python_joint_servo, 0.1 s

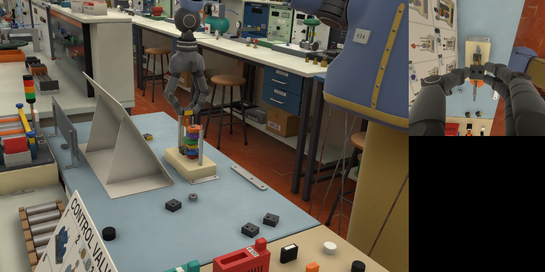R joints 118 44 -120 119 -72 12 -18, 667 -249 196, 0 0 -100, -100 -1 0, 26, tips 0 -25 176, 15 24 178, -15 24 177. Torso joints 693. Base. Camera 1208 800 567, -47 -80 -37, -87 49 3
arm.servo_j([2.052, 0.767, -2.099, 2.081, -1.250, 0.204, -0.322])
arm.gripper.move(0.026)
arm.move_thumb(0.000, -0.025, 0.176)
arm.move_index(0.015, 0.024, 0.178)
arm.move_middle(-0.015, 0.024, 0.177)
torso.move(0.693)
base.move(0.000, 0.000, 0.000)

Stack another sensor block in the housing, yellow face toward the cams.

arm.servo_j([2.044, 0.767, -2.102, 2.081, -1.252, 0.201, -0.314])
arm.gripper.move(0.011)
arm.move_thumb(0.000, -0.007, 0.170)
arm.move_index(0.015, 0.008, 0.173)
arm.move_middle(-0.015, 0.010, 0.173)
